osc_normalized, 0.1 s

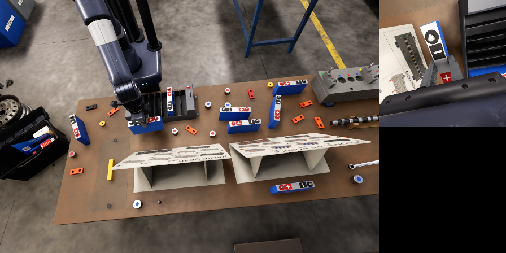R 461 112 1004, 0 0 -100, -100 -8 0, 26. Base. Camera 884 325 1756, -44 -2 -90, 9 99 -7

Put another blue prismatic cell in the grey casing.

[-0.055, -0.006, 0.038, 0.000, 0.000, 0.110, 1.00, 0.000, 0.000, 0.000]
